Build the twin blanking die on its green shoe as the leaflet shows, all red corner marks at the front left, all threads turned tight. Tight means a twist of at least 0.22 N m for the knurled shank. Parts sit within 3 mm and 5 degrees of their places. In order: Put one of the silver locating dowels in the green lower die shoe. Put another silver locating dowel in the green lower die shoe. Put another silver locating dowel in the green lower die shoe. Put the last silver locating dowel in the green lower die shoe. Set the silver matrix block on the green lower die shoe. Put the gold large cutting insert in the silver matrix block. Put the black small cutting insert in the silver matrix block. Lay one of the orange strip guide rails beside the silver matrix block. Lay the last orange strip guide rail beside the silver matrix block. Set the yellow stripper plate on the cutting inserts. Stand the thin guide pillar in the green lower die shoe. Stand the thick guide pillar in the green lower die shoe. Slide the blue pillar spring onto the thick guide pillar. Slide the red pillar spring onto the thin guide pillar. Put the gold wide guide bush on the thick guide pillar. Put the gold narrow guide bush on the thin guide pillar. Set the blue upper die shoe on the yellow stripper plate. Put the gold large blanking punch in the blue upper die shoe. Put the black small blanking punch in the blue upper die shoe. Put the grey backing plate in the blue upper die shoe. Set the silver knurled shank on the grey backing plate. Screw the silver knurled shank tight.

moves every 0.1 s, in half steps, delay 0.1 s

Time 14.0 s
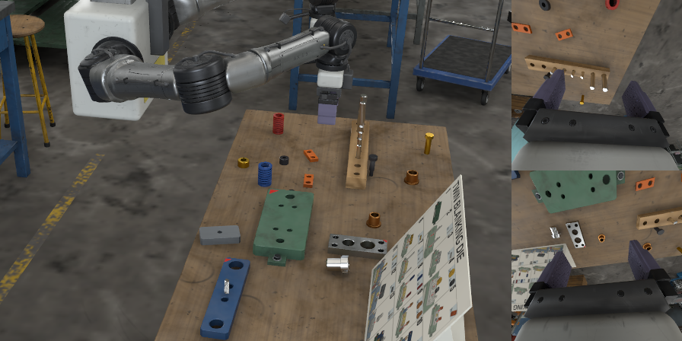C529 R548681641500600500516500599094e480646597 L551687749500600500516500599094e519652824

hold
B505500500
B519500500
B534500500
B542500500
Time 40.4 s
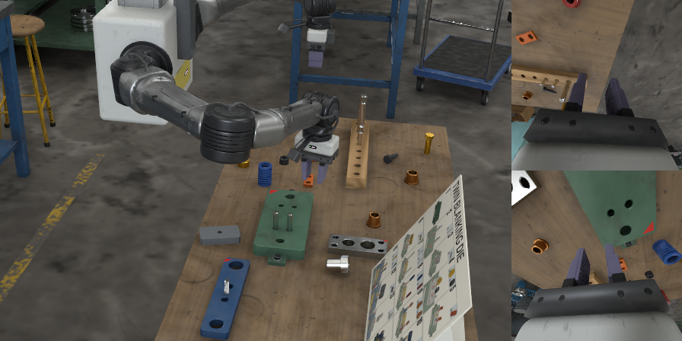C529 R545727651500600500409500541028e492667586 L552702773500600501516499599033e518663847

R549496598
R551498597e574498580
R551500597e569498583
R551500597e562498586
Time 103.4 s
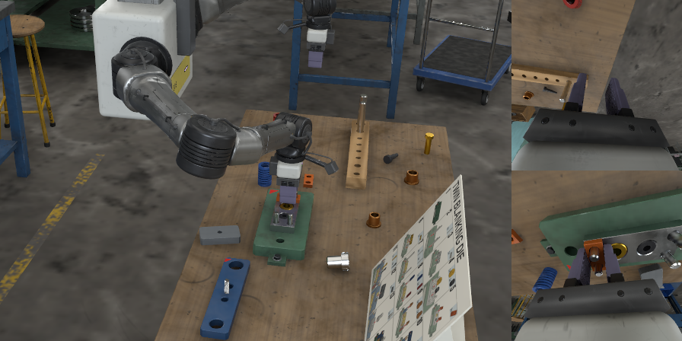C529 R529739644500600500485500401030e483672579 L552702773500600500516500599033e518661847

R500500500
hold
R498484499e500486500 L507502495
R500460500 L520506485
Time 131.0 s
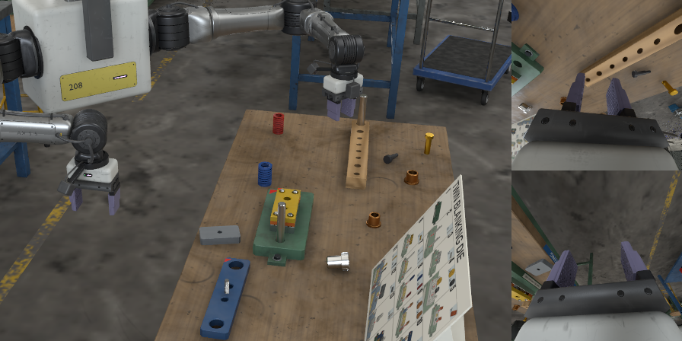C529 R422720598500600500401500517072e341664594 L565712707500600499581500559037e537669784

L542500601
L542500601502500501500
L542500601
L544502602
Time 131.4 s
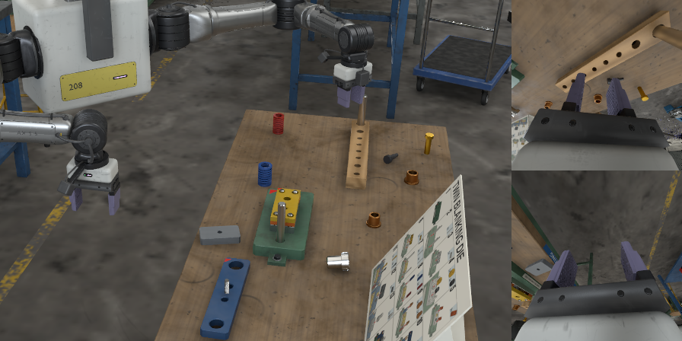C529 R422720598500600500401500517072e341664594 L573711728500600500581500559037e531670797

L542502598
L540504594
L534506579
L525508558
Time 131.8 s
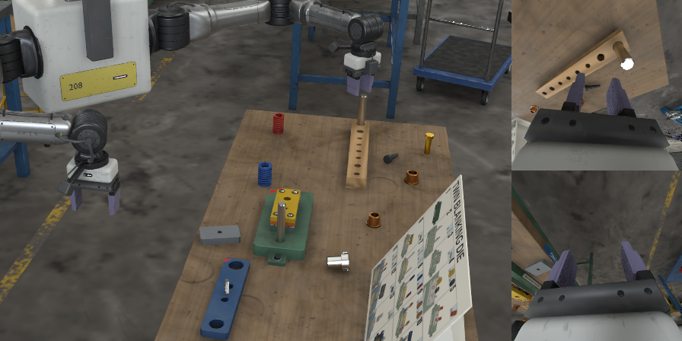C529 R422720598500600500401500517072e341664594 L582712748500600500581500559037e525670807

L517506539
L511506524
L507504513
hold
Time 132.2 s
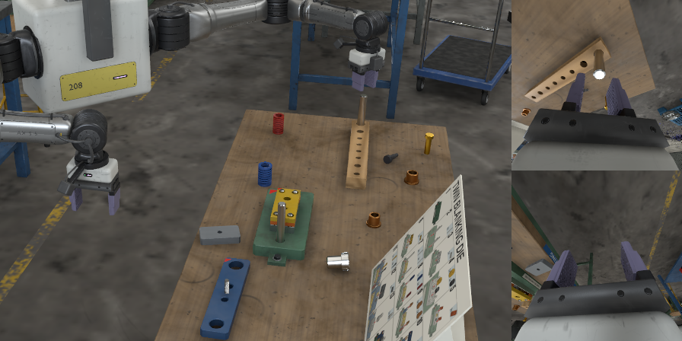C529 R422720598500600500401500517072e341664594 L586713758500600500581500559037e523670809

L500502500
hold
hold
L500520500500502500500
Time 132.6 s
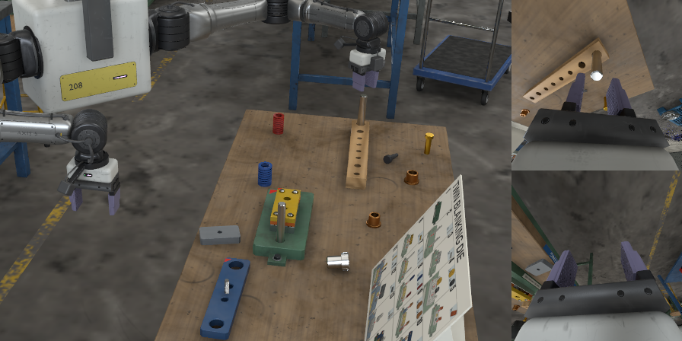C529 R422720598500600500401500517072e341664594 L587714759500600500581500559037e523670810

Re501500498 L500542500e500508500
L498556499e500508500
L500554497e501502498
L500546500e500502497
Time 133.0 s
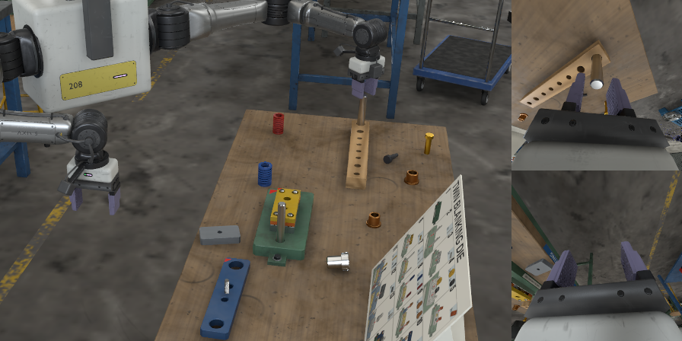C529 R422720598500600500401500517072e341664594 L586721759500600500581500559037e523671809

L502528501
L500512500
L500504500
hold
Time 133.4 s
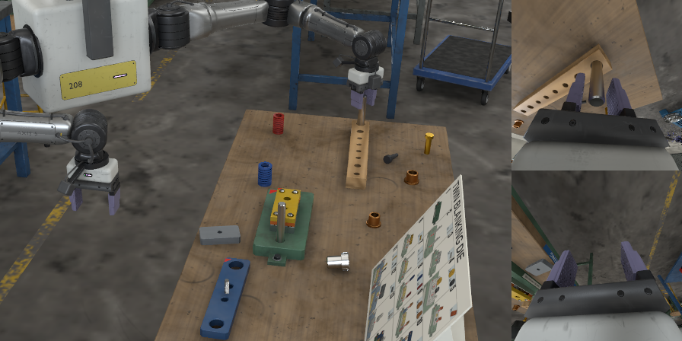C529 R422720598500600500401500517072e341664594 L587728759500600500581500559037e523671809

L500500500501500498462
hold
L500500500500500500500
hold
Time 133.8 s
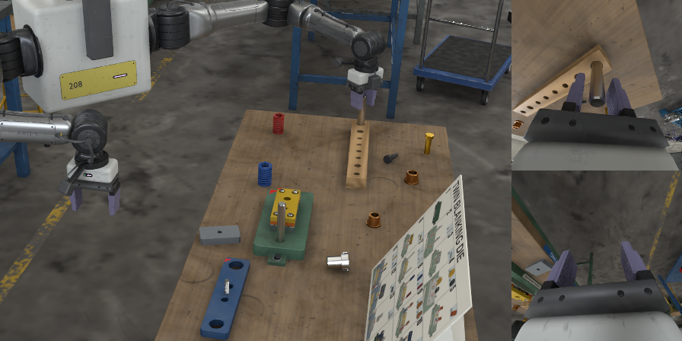C529 R422720598500600500401500517072e341664594 L586728759500600501581499558037e523671809

hold
hold
hold
hold
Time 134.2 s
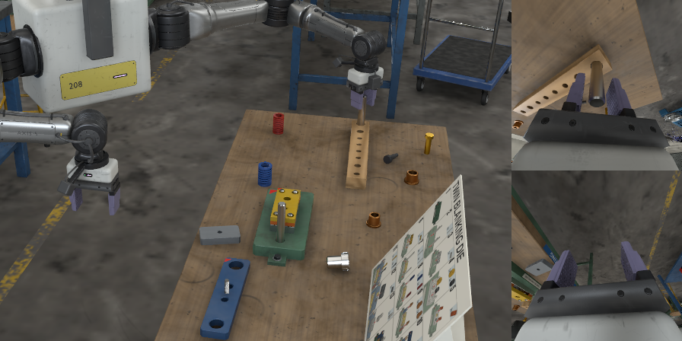C529 R422720598500600500401500517072e341664594 L586728759500600500581500559033e523671809

hold
hold
L501498498
L501486498
L501472498
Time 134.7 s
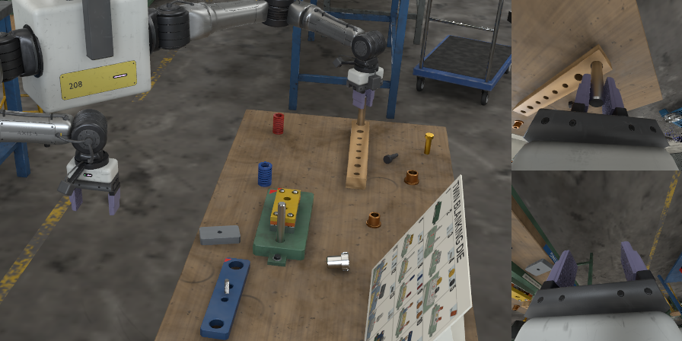C529 R422720598500600500401500517072e341664594 L587728759500600500581500559022e523671809

L500460500
L498454496
L484458469
L466468437
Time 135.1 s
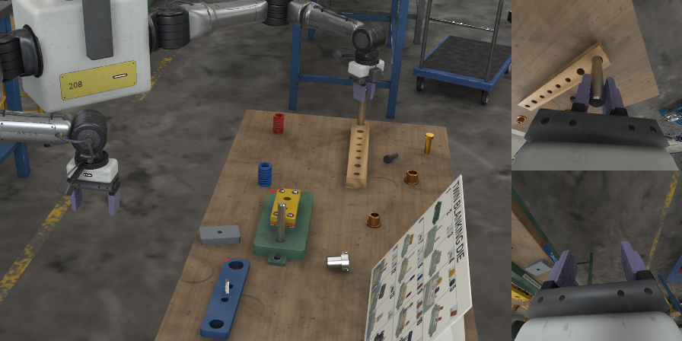C529 R422720598500600500401500517072e341664594 L586721758500600500581500559022e523671809

L454480414
L450486409
L449490408
L449492408
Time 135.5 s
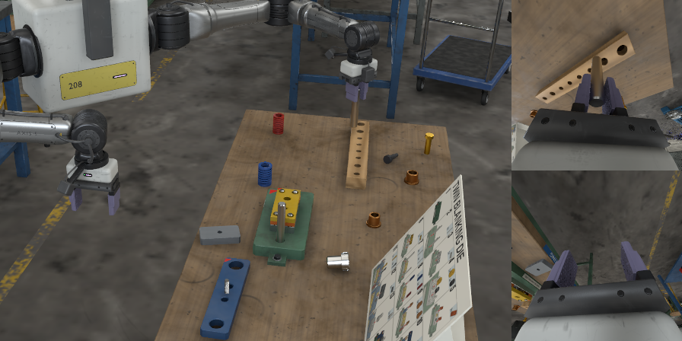C529 R422720598500600500401499517072e341664594 L578716743500600501581499559022e526670805

L448494405
L448494405
L449496408
L449496408
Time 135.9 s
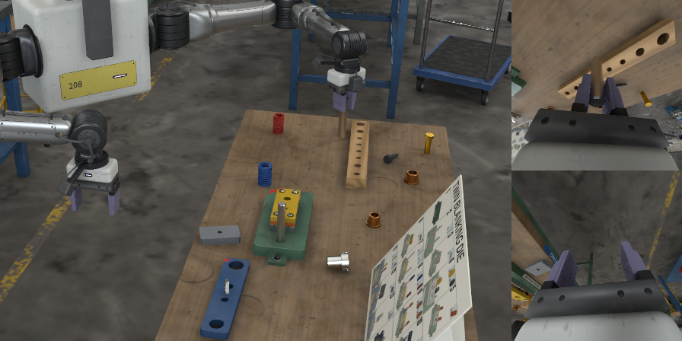C529 R422720598500600500401499517072e341664594 L567715723500600501581499559022e531670796

L449496408
Re499500502 L448496405e528490430
L450498406e526490426
L450498406e523490421
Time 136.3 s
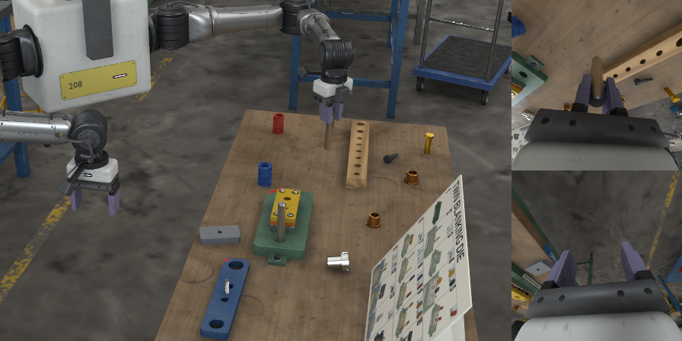C529 R422720598500600500401499517072e341664594 L556715703500600501581500559022e537669783

L449500408e519492418
L447500406
L449502408
L450502406
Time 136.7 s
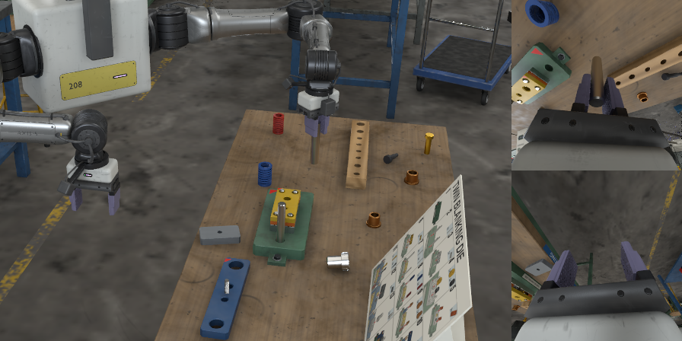C529 R422720598500600500401499517072e341664594 L545715684500600501581500559022e542667765

L451504407
L450504412
L458506425e494494421
L468506441
